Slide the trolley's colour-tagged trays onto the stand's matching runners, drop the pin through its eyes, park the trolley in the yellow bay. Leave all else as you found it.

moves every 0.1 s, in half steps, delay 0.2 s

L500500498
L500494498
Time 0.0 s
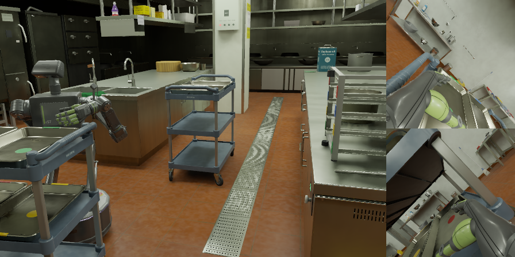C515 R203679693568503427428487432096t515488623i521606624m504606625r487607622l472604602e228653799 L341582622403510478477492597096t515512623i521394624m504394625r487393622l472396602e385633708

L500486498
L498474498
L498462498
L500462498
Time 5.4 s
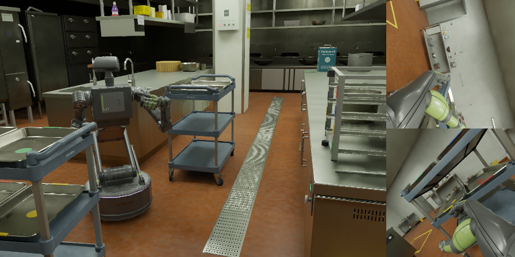C515 R284676759584510447448484416066t515506624i521586626m504588625r488588622l472590609e271653873 L424581722420462454458480589096t515512623i521394624m504394625r487393622l472396602e443650819

R554482465495502512500t500509500i500488500m500488500r500488500l500491499 L483544511480496573500e432548538
R556482467493504512500t500509500i500494500m500495500r500495500l500495500 L483528511481498563500e437534521
R556480469493504514500t500502500i500495500m500495500r500495500l500494500 L484522509487500553500e453522515
R559480473493504514500t500503500m500497500l500498500 L488526509491502549500e503508522
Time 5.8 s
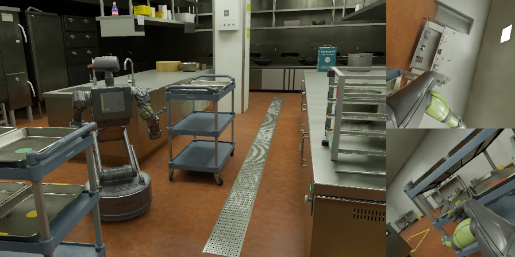C515 R295673750583517447451477416038t515520624i521572626m504573625r488573622l472575609e268656868 L422592724459419459468471590096t515512623i521394624m504394625r487393622l472396602e423667828

R561482477493506512500t500503499i500496499m500498499 L493540512495504552500e528502529
R561482477493506512500t501514497i500492498m500496499 L497558516499506560500e516506529
R561480479493504512500t500504499i500498499m500499499 L493554518498510568500e499508522
R561480481491504515500t501510498i500495499m500497500 L487546521496512576500e497504510
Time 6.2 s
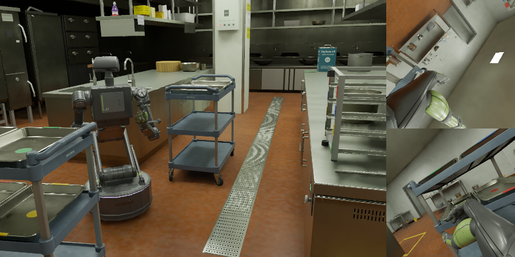C515 R309669743578523442450466420027t515525624i521566625m504568625r488568622l472570609e271661864 L420600728500406467485467593096t515512623i521394624m504394625r487393622l472396602e420670832

R561480483491504515500t499494502i500505501m500501501 L487536521496516582500e504500502
R563478485491502515500i500504501 L489532519498520582500e516494497
R561478485491500515500 L489534517502526580500e508498504
R561478487491500515500e496520456 L491536515504532580500e489508517
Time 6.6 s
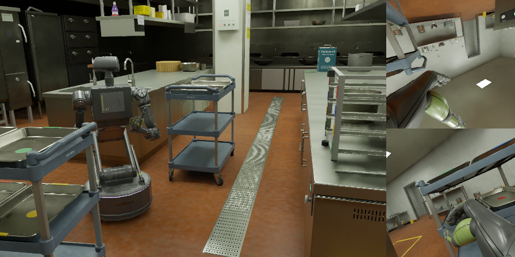C515 R322664739573527438452456424019t515531624i521564625m504566625r488568622l472570609e274665859 L419610732549420466515469594096t515512623i521394624m504394625r487393622l472396602e420671836

R561478487491500515500 L493536512500534578500e481514523
R561476487493498514500e479520435 L495534512498534578500
R561474487493496516500e470516421 L495532512498536578500
R559474489493496516500e486516427 L495530512500536576500
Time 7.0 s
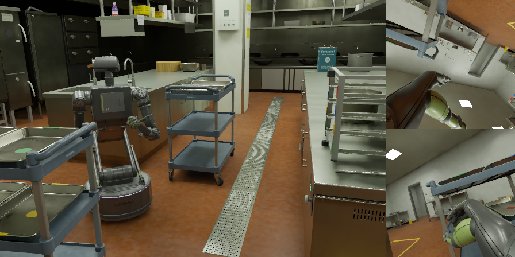C515 R336660736570530435457446428026t515526625i521567625m504567625r488568622l472570609e274670849 L418620735576460449551489585096t515512623i521394624m504394625r487393622l472396602e419672838

R559474489493496516500e507516436 L495528512502536576500
R559472487495494516500e512516433 L495526512504536578500
R559470487495494516500e512512425 L493526514506536580500
R559470489495492516500 L493524516506534580500
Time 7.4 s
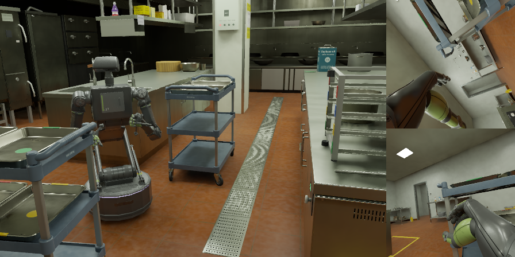C515 R349654733568535436466437430026t515526625i521567625m504567625r488568622l472570609e272674834 L417628737569505428569525568096t515512623i521394624m504394625r487393622l472396602e421673845

R555470489495492518500 L493522516510532578500
R553470489495492518500 L491520517512532577500
R552470489497490516500 L491516519514532579500
R550470489497490516500 L491514519516530579500
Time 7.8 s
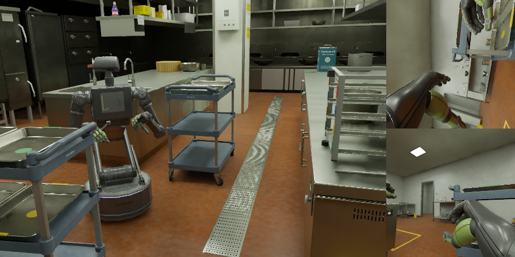C515 R360649731567541438477431431026t515526625i521567625m504567625r488568622l472570609e275676817 L414635740540538417560558555096t515512623i521394624m504394625r487393622l472396602e429671853

R548468489497490516500 L491512521518528579500
R546470490497490516500e520484425 L491512521518528579500
R542472492497488516500 L493514520518526577500e538474532
R538474492499490514500 L491512521518524573500e534474528
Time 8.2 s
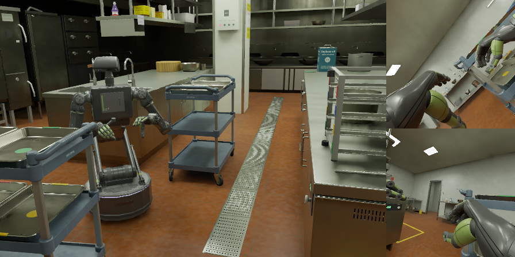C515 R372643729565548441491427432026t515526625i521567625m504567625r488568622l472570609e281675802 L410639744490557419530580552096t515512623i521394624m504394625r487393622l472396602e439666860

R534474492499490514500 L493510518518522571500e517484523
R534474492499490512500 L495510518518518569500e473516517
R532476492499490512500 L495510518518518571500e441540513
R534472492497488514500 L493512520518520575500
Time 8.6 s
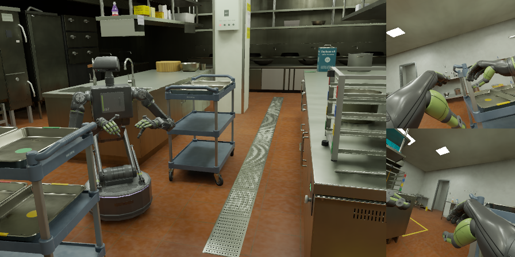C515 R381636727564555446507426433026t515526625i521567625m504567625r488568622l472570609e286670787 L407642750441546433490578562096t515512623i521394624m504394625r487393622l472396602e446661867

R536470494497488514500 L493512520518520579500
R534472494499488514500 L493514520520520581500
R534472494499486514500 L493514518520520581500
R532472492499486514500 L493514518520520581500
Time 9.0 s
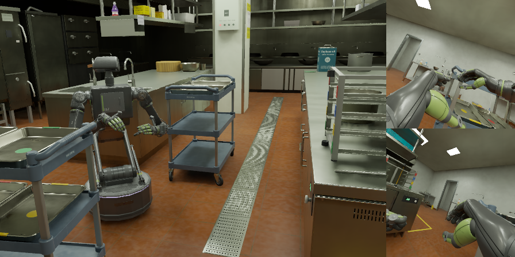C515 R389631726562561450521426436026t515526625i521567625m504567625r488568622l472570609e291665776 L405643755415510448460552575096t515512623i521394624m504394625r487393622l472396602e432670870

R532472492497488514500 L495516518520520581500
R530472494497488514500 L495516516518520581500
R530472494499486514500 L493518516518520581500
R530472494499486512500 L493518514518520579500e441506515
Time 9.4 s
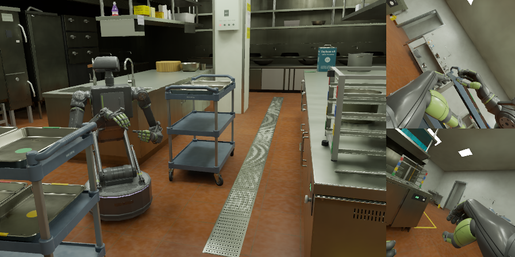C515 R396626725560566455534428439026t515526625i521567625m504567625r488568622l472570609e296657765 L404645759415469459452517586096t515512623i521394624m504394625r487393622l472396602e418674873

R530472494497486512500 L493520514518522581500e443504517
R528472495497486512500 L493518514516522581500
R528474497497486512500 L493518512516520579500
R528474497497484512500 L493518512516520577500
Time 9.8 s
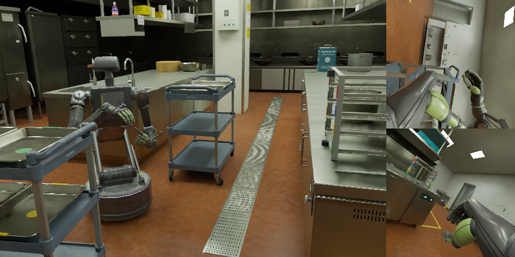C515 R403620724557572460549432446026t515526625i521567625m504567625r488568622l472570609e301647757 L404648763447423463473474593096t515512623i521394624m504394625r487393622l472396602e405676877

R528472497497484512500 L495516510512518567500
R526474497499486512500 L496510506509514548500e467496512
R522478497499488510500 L498504504505508528500e476496507
R514484497498492506500
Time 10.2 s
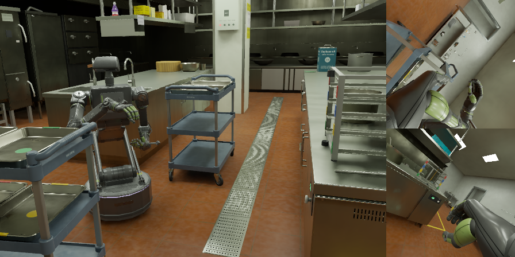C515 R410615723554577465561436454026t515526625i521567625m504567625r488568622l472570609e305637751 L404652765488409459505458591096t515512623i521394624m504394625r487393622l472396602e396675881

R508490500498496504500 L498498500500500502500
R504496500
hold
hold
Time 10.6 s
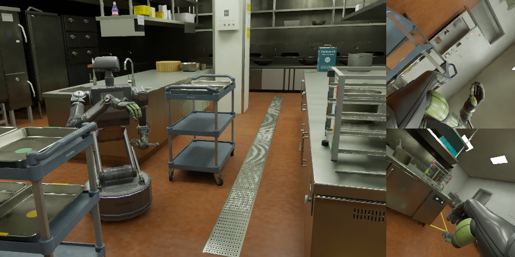C515 R412612723552579467567439458026t515526625i521567625m504567625r488568622l472570609e307631749 L404652766495410458511457590096t515512623i521394624m504394625r487393622l472396602e393675882

hold
hold
hold
L500498502
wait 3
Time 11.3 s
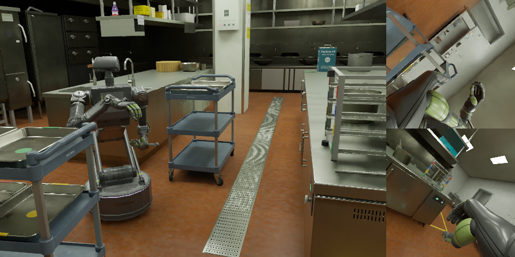C515 R413612723552579467566438458026t515526625i521567625m504567625r488568622l472570609e308631749 L404652766495410458511457590096t515512623i521394624m504394625r487393622l472396602e393675882

Lt503498501i500498499
Lt530479502i501490496m500493499r500498499
Lt555449491i503474485m500482496r499488496l498497498
Lt556422471i505467477m500468489r497480491l494491493
Lt522411454i505472477m500463480r496468480l490485487
Lt490431460i503482483m500476485r496476482l490482483
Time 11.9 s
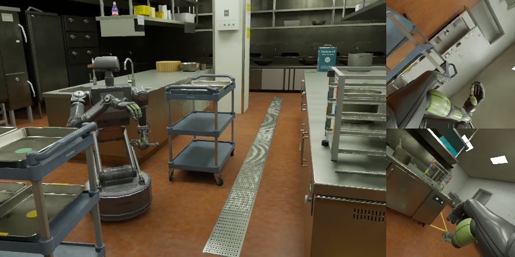C515 R413612723552579467566438458026t515526625i521567625m504567625r488568622l472570609e308631749 L404652766495410458511457590093t545493625i522385620m504386624r487390620l472395602e393675883

Li501492491m501489491l493488488
Lt484485492m501494494r499494493
Lt490494498i500499499l499498497
R498496500 L498496500i500499499
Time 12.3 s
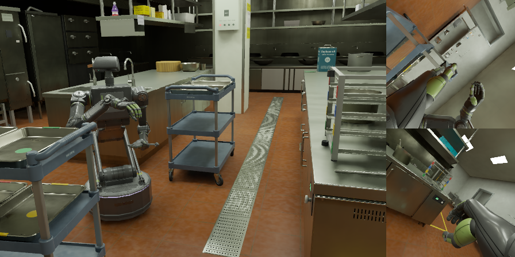C515 R412612723552579467566438458026t515526625i521567625m504567625r488568622l472570609e308631749 L404652766495410458511457590032t565402577i526358599m504351607r483359601l461379587e393675882

R498488500e496486496 L498488500e502490500
R500476500e496474498 L500478500t499499499i500499498r500499500e502478500
R500466500e498466500 L500466500t501500499e500466500
R500458500e500460500 L500456500e500460500
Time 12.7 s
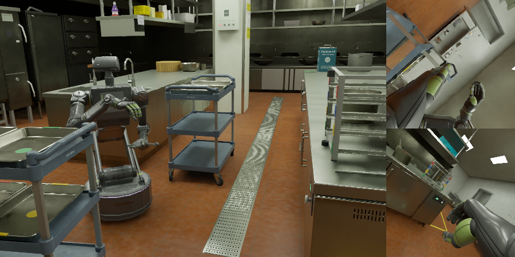C515 R412611723552579467566438457026t515526625i521567625m504567625r488568622l472570609e307630748 L404651766495410458511457590029t556397575i526358599m505347602r483356597l460378587e393674883

R500448500e502452498 L500448500t500500499i500499499e502458502
R500448500e502454498 L500450502t499500500i500499499e502458502
R500454502e500458500 L500456502e500460500
R500460502e498462500 L500460500i501498498e500460500
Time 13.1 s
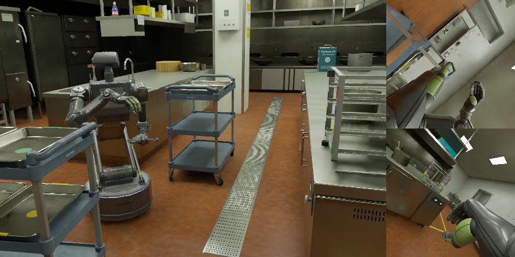C515 R412602723552579467566438458026t515526625i521567625m504567625r488568622l472570609e307621748 L404642766495410458511457590028t556396574i526360601m505347602r482355597l460379587e393666883

R498460500e498462500 L498460500i501498497e500460500
R498458500e498460500 L498456500e500460500
R500460500e500462500 L500460500i500499499e500460500
R500460502e500462500 L500462500i500500499e500460500
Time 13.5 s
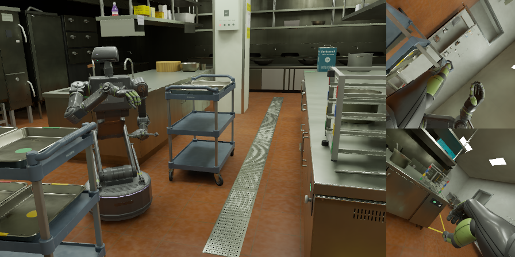C515 R413594723552579467566438458026t515526625i521567625m504567625r488568622l472570609e308611748 L404633766495410458511457590029t555396575i527358599m505347602r482355597l460379587e393656883

R500458502e500460500 L500460500i500499499e500460500
R498460500e498460500 L500458502i500498497e500460500
R498458500e498460500 L498456502e500460500
R500458500e500460500 L498458500e500460500
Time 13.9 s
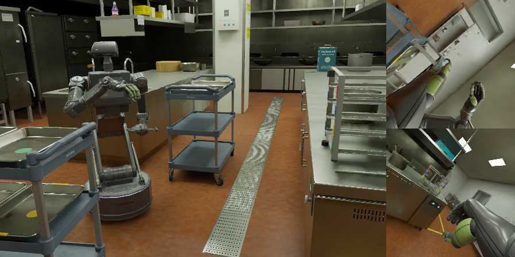C515 R413583723552579467566438458026t515526625i521567625m504567625r488568622l472570609e308603748 L404623766495410458511457590028t555396575i527359600m505347602r482355597l460378587e393648883

R500458502e500462500 L500460500i500501500e500460498
R500460502e500462500 L500460500i500501500e500460498
R498462502e498464502 L498462502i500501500e498460500
R498468500e496468502 L498470502i500495494e498460498
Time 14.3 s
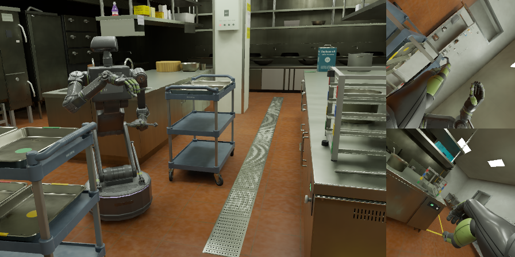C515 R412575723552579467566438458026t515526625i521567625m504567625r488568622l472570609e308594748 L404614766495410458511457590028t555396575i526360601m505347602r482355597l460378587e393639883

R498478500e496476502 L500480502e498470498
L500490500
hold
Li500501500
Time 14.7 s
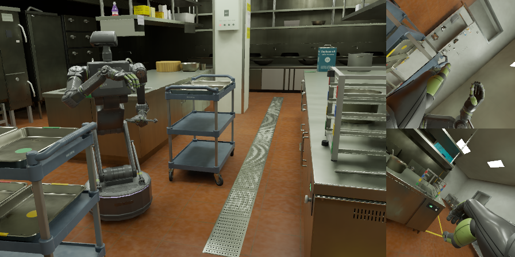C515 R412568723552579467566438458026t515526625i521567625m504567625r488568622l472570609e307587748 L404608766495410458511457590028t555396575i526360601m505347602r482355597l460378587e393631883

hold
hold
Li501495494 B500500499
B501500494
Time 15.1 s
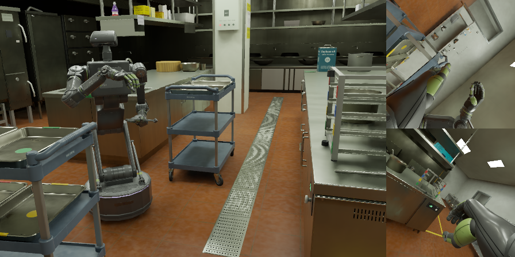C515 R412568723552579467566438458026t515526625i521567625m504567625r488568622l472570609e307587748 L404608766495410458511457590027t555396575i526362603m505347602r482355597l460378587e393631883

B501501485
B502502474
B503503464
B504504455
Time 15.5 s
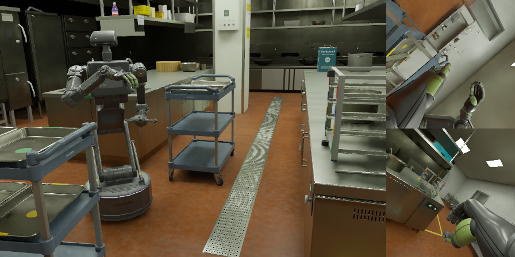C515 R411568722551579466566438457026t515526625i521567625m504567625r488568622l472570609e305587749 L403608765495410458512457590028t555396575i526360601m505347602r482355597l460378586e394631881

Li500501500 B504505447
Li500497496 B505505440
R500498502 B505506434
B506506430
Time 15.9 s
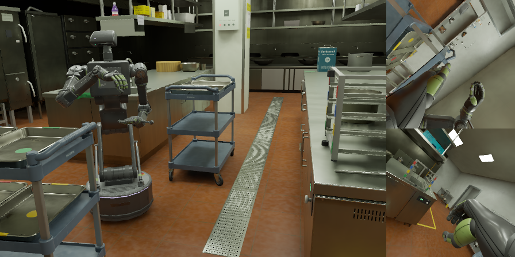C515 R394568712546579459559438448026t515526625i521567625m504567625r488568622l472570609e294587754 L393608756489410459524457587028t555396575i526360601m505347602r482355597l460378586e400631873

B506506425
B506506423
Li500501500 B506506421
Li501497496 B507506422
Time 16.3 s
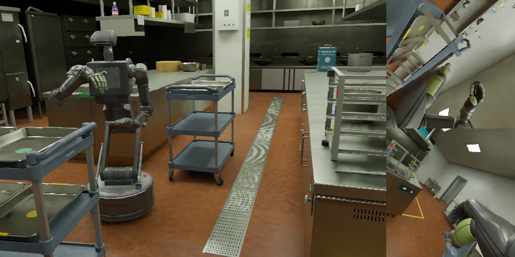C515 R367568703536579450547438436026t515526625i521567625m504567625r488568622l472570609e278587765 L375608746480410462542457580028t555396575i526359600m505347602r482355597l460377586e407631859

B507507424
B506506428
Li500497496 B505506431
Li500501500 B505505436
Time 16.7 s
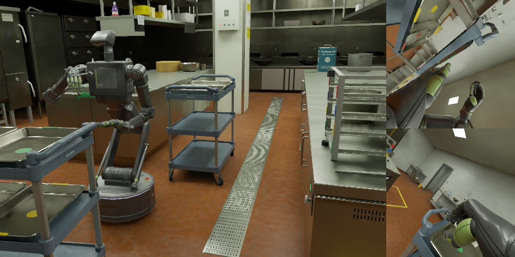C515 R339568699525579444532438428026t515526625i521567625m504567625r488568622l472570609e264587781 L355608740473410467558457569028t555396575i526360602m505347602r482355597l460377586e411631841

Li500497496 B505505444
B504504452
B503503459
B502502469
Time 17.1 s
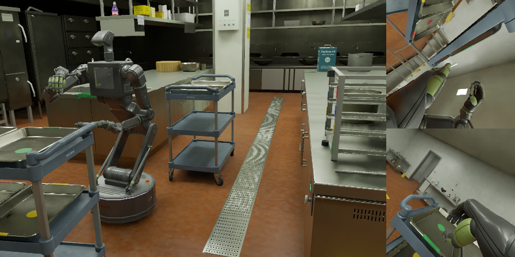C515 R309568702512579440515438423026t515526625i521567625m504567625r488568622l472570609e255587796 L334608738466410474572457554027t555396575i526361603m505347602r482355597l460377586e411631826

Li500501500l500499498 B502502479
Li500497497 B501501489
hold
hold
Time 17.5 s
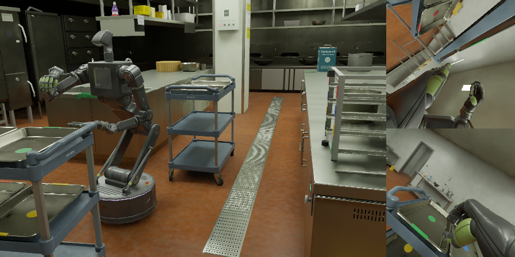C515 R296568705506579439508438422026t515526625i521567625m504567625r488568622l472570609e251587805 L325608739464410478577457547028t555396575i526359600m505347602r482355597l460377586e410631819

Li500500499l499498498
Li500500499
hold
Li501497496l500499498
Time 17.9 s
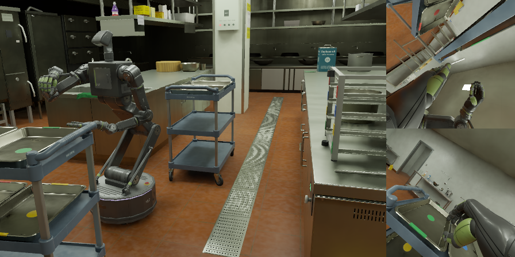C515 R295568706505579439507438421026t515526625i521567625m504567625r488568622l472570609e251587805 L324608739463410478578457546029t555396575i526357598m505347602r482355597l461378587e410631818

hold
Ll500501500
hold
Li500497496
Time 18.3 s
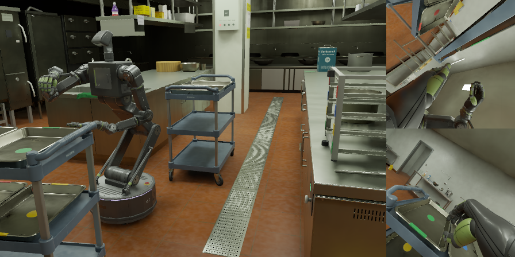C515 R295568706505579439507438421026t515526625i521567625m504567625r488568622l472570609e251587805 L324608739463410478578457546028t555396575i526360601m505347602r482355597l460377584e410631818

R504504496
R507516486
R514536469
R521558451
R527574438
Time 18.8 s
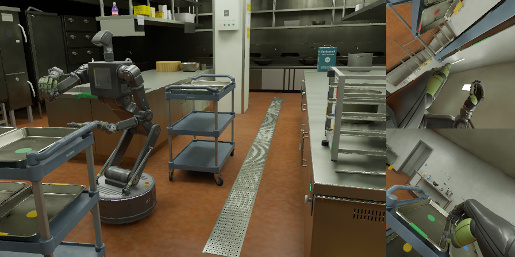C515 R295569705505579439507438421026t515526625i521567625m504567625r488568622l472570609e252587804 L324608739463410478578457546028t555396575i526360601m505347602r482355597l460378585e410631818

R527578434500502500500
R527578434
R529574436e553510475
R523564447e537494476
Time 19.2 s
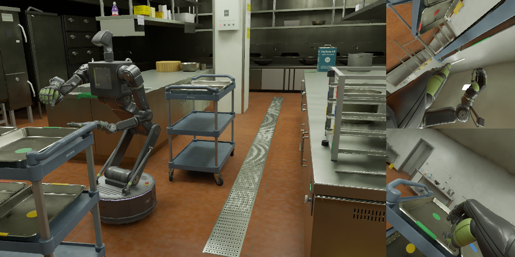C515 R301585691505579439506439421026t515526625i521567625m504567625r488568622l472570609e262592800 L324608739463410478578457546028t555396575i526359601m505347602r482355597l460378585e410631818

R516544461e521484481
R507520480498502500500e509486487
R502506496
R498498502
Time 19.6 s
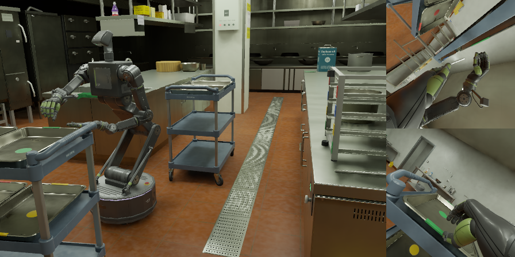C515 R306600679505579439506439421026t515526625i521567625m504567625r488568622l472570609e270592795 L324608739463410478578457546028t555396575i526359601m505347602r482355597l460378585e410630818

Li500501500
Li500497496
hold
hold
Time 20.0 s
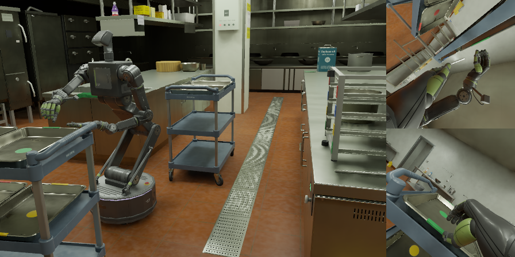C515 R306601678504579439505439421026t515526625i521567625m504567625r488568622l472570609e271591795 L324608739463410478578457546028t555396575i526360601m505347602r482355597l460378585e410631818

R500494504
hold
R498496502 Li500501500
Li501497496
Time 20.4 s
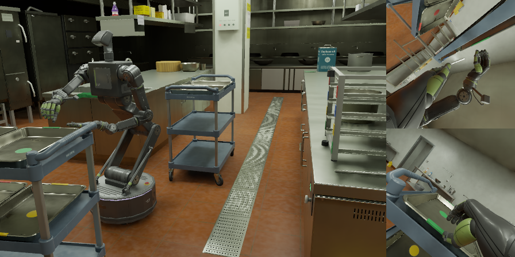C515 R306600678504579439505439421026t515526625i521567625m504567625r488568622l472570609e271591795 L324608739463410478578457546028t555396575i526359601m505347602r482355597l460378585e410631818

hold
R500498502 L500498500
R500506496 L498500492
R501516490e504492494 L497502480i500501500
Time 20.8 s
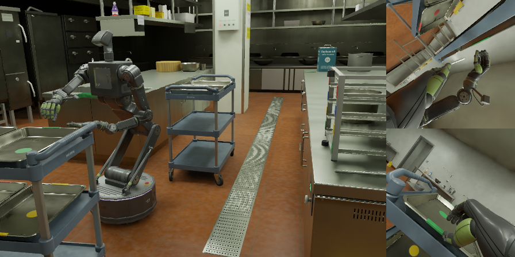C515 R306600678504579439505439421026t515526625i521567625m504567625r488568622l472570609e270591795 L324608739463410478578457546027t555396575i526361602m505347602r482355597l460378585e410631818

R503526482e507486490 L496504462i500497496
R503532476498500500500e515484485 L493508444e474512459
R503530476e517484485 L490508434e469512452
R499524482t500507500i500495500m500495500r500495500l500495500e515484487 L490508434500502500500e475508443
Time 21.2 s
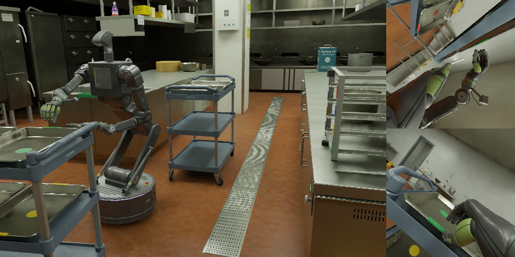C515 R306603676504579439505439421026t515526625i521567625m504567625r488568622l472570609e272589793 L323609735464409478578457546027t555396575i526361602m505347602r482355597l460378585e409632814

R499512490e509486489 L490508434e481506437
R500502496i500495500m500494500r500494500l500495500 L490510432i500501500
R500500502t500506500i500495500m500494500r500494500l500495500 L490510432i500497496
Rt500500499i500495500m500495500r500495500l500495500 L490508434
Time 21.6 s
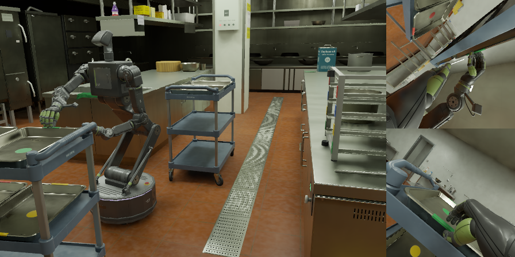C515 R306610671504579438505438422021t515529625i521565625m504565626r488566622l472568609e275586790 L322611720464409479578458546028t555396575i526359600m505347602r482355597l460378585e403634802

Ri500495500m500494500r500494500l500495500 L491506442500502498500
Ri500500499m500494500r500494500l500495500 L493506452e472496461
Rt500501500i500499500m500499500r500494500l500494500 L496504470i500501500
Rt502519494i499491497m500497497 L495500490i501497497
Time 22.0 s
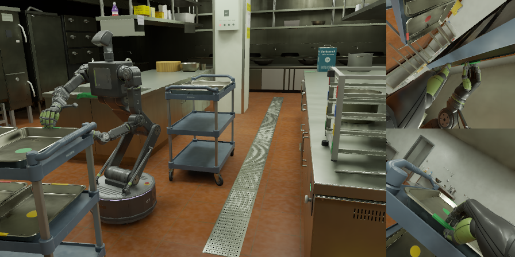C515 R306610671504579438505438422011t515533625i521560626m504558626r488559622l472561609e275586790 L320613705464409479578458545028t555396575i526359601m505347602r482355597l460378585e398633789

Rt505536485i499481493m501492495
Rt507544475i499476488m501488493r501493497 L500496502
Rt506542475i499478489 Li500500499
Rt506543475i499479490m500487494r501492496l500498500 Li500500499
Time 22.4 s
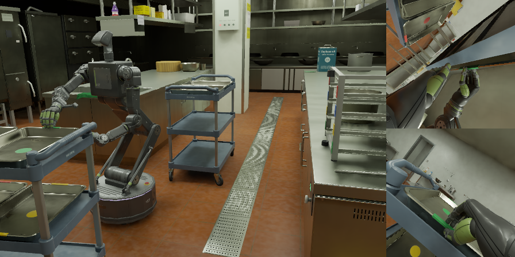C515 R306610671504579438505438422007t515534624i521556625m504556625r487554622l472555609e275586790 L319614699463410479579457545028t555396575i527359600m505347602r482355597l460378585e395633786

Rt506543474 Li500500499
R498498502502500500500m500489496r501495498 Li500497496
hold
R498498502e496486496
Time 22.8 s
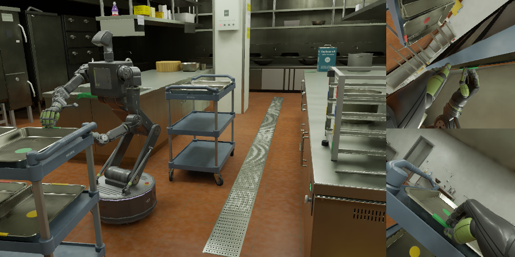C515 R307610671504578438505438422004t515535624i519554624m504554624r488551621l472554609e275587790 L319614699463410479579457545028t555396575i527360601m505347602r482355597l460378585e395633786

R500490504e490482497
R500482508e486482499
R503464516t505542475i501478489r501494497e476482503
R503456528t505531481i500477489m501490495e468486508
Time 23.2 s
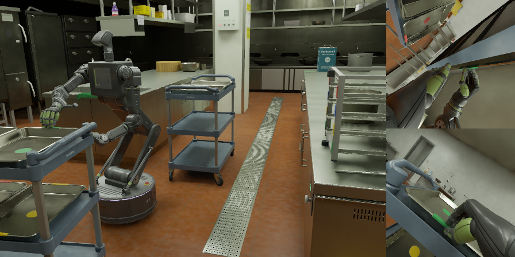C515 R306610671504578438506438422004t516536624i519555625m503555625r488551621l472553609e274585790 L319614699463410479578457545028t555396575i526360601m505347602r482355597l460378585e395633786

R507464550i500475488r500499500e457500520
R510474568t499492506i501496501m500503504r499505503
R507488550t499492506i500495500
R503494520t500496502i499495498m500504503
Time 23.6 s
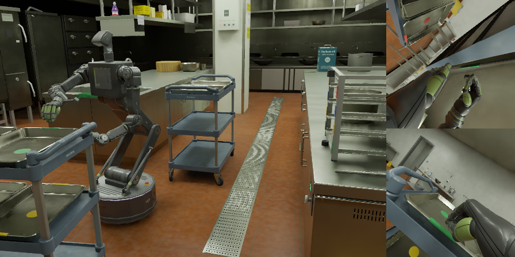C515 R307602677504579438505438422000t516551619i521556625m504545621r489546619l472553609e266583792 L319614699463410479579457545028t555396575i526360601m505347602r482355597l460378585e395633786

Rt501513495i499487495m501499499
Rt503530484i498480491m501493496
Rt503526487i498481492m501494497
Rt502517492i498485494m500496498
